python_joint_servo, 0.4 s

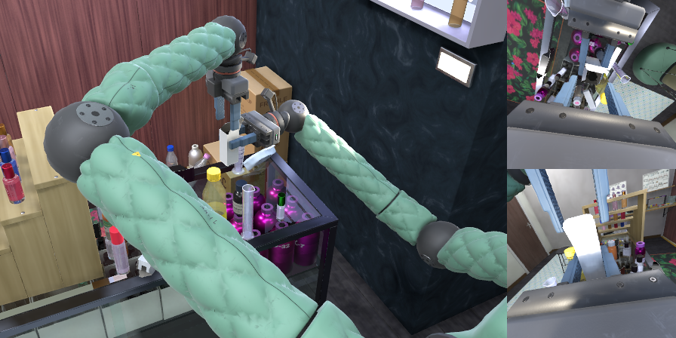R joints 51 10 -29 78 114 -73 -61, 886 91 219, -17 98 0, 98 17 0, 34. L joints 113 27 -108 82 111 -86 -29, 884 96 280, -1 0 -100, -98 -18 1, 52. Torso joints 563. Base. Camera -106 534 916, 72 -37 -59, -45 -89 2
right.servo_j([0.887, 0.179, -0.513, 1.357, 1.981, -1.270, -1.065])
right.gripper.move(0.034)
left.servo_j([1.980, 0.478, -1.891, 1.440, 1.938, -1.503, -0.502])
left.gripper.move(0.052)
torso.move(0.563)
base.move(0.000, 0.000, 0.000)

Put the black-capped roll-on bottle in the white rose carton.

right.servo_j([0.886, 0.179, -0.513, 1.356, 1.981, -1.270, -1.066])
right.gripper.move(0.029)
left.servo_j([1.973, 0.478, -1.908, 1.449, 1.935, -1.480, -0.503])
torso.move(0.564)
